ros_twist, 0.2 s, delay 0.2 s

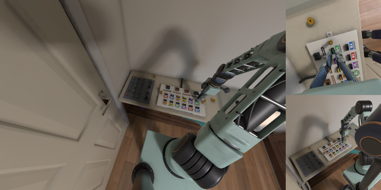R 469 -157 68, 0 0 -100, -100 -2 0, 14. Base. Camera -14 155 702, 52 15 -84, 28 -96 0

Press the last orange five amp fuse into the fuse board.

twist: {linear: {x: -0.050, y: 0.258, z: 0.007}, angular: {x: 0.02, y: 0.02, z: -0.79}}
gripper: {position: 0.014}
cmd_vel: {linear: {x: 0.000, y: 0.000}, angular: {z: 0.00}}
